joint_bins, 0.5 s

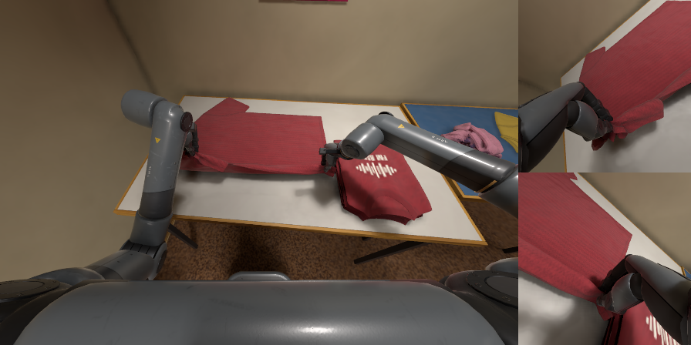R joints 33 76 -43 107 -123 61 -132, 523 -257 62, -14 2 -99, 99 -9 -15, 0, tips 16 36 124, 24 52 125, 6 51 125, -13 48 121. L joints 18 14 -6 121 13 -108 15, 525 224 155, -16 1 -99, -99 7 16, 0, tips 16 -37 124, 24 -51 125, 6 -50 125, -13 -48 121. Torso joints 670. Base. Head 0 55. Camera 122 0 594, 57 0 -82, 0 -100 0

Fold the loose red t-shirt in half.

134 122 126 118 136 136 119 0 128 128 128 128 128 128 128 128 128 128 128 128 142 129 129 110 132 127 129 0 128 128 128 128 128 128 128 128 128 128 128 128 128 128 128 128 128 128
